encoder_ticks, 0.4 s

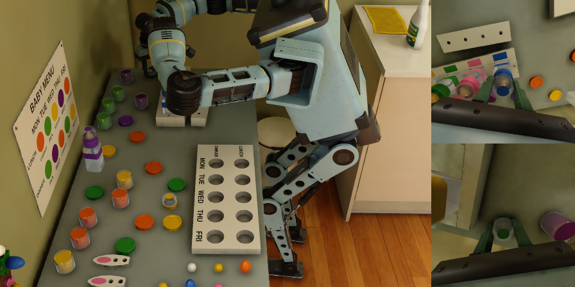R joints 113 15 -91 65 86 -86 98, 616 -100 20, 1 -1 -100, 75 67 0, 39. L joints 121 41 -82 111 -84 99 -126, 464 171 146, 1 0 -100, 30 95 0, 40. Torso joints 398. Base. Camera 30 1549 1050, 15 -76 -63, -98 -19 0
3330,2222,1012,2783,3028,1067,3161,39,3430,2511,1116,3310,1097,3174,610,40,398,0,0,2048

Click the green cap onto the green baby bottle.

3329,2222,1012,2783,3028,1068,3161,28,3429,2510,1116,3305,1101,3175,607,55,398,0,0,2048
